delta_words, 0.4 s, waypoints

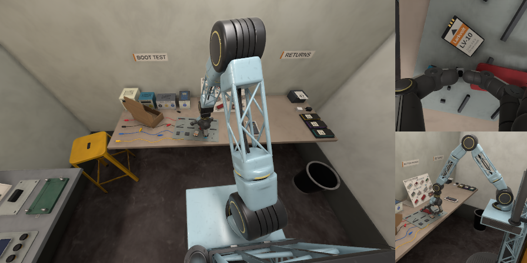R 43 817 635, -2 100 8, -26 -8 96, 5, tips 0 -16 158, 30 117 163, 0 12 161, -30 117 163. Camera 1640, 0 79 61, 100 0 0

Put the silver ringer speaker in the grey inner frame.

R right 1 up 17 near 1 close 5t500503499i500495504m500496499r500493504
